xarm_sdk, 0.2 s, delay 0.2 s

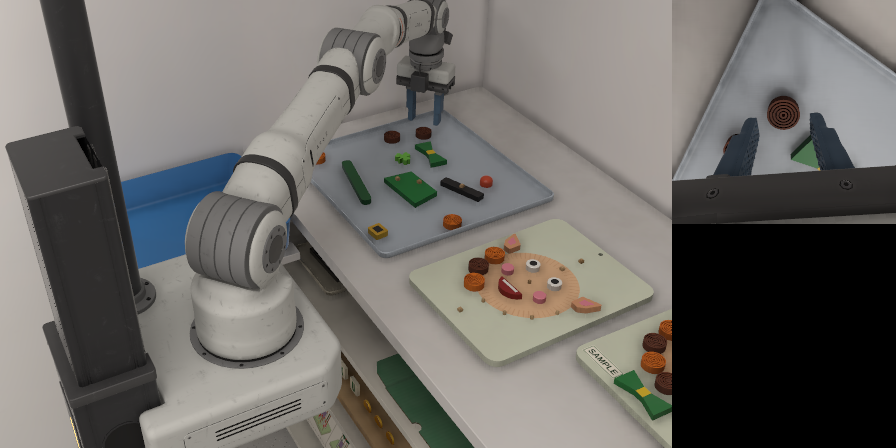R 652 475 891, 0 0 -100, 60 -80 0, 46. Base. Camera -240 -937 1808, 35 73 -58, 89 -45 -3
arm.set_servo_cartesian([652.4, 474.5, 891.0, 180.0, 0.0, 37.2])
arm.set_gripper_position(352)
base.move(0.0, 0.0, 0.0)

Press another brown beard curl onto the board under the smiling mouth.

arm.set_servo_cartesian([652.0, 474.4, 864.7, 180.0, 0.0, 36.7])
